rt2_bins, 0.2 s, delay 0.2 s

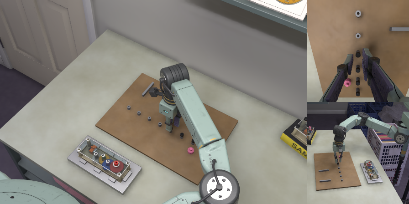R 744 157 59, 0 0 -100, 99 14 0, 20. Base. Camera 148 -277 1148, 46 40 -80, 66 -75 1

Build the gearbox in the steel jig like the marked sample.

0 128 128 121 128 128 128 213 128 128 128
